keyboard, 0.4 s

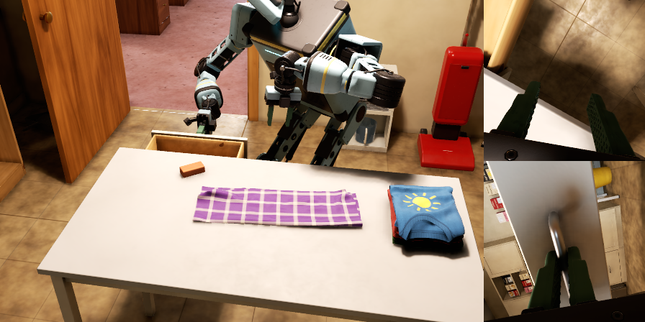R -178 1067 1714, -19 8 -98, 2 100 8, 10. L 113 894 1539, -12 99 -2, 99 12 11, 50. Base. Camera 1813, -1 56 83, 100 1 0

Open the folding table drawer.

R> d2 w9 i1 q1 x9
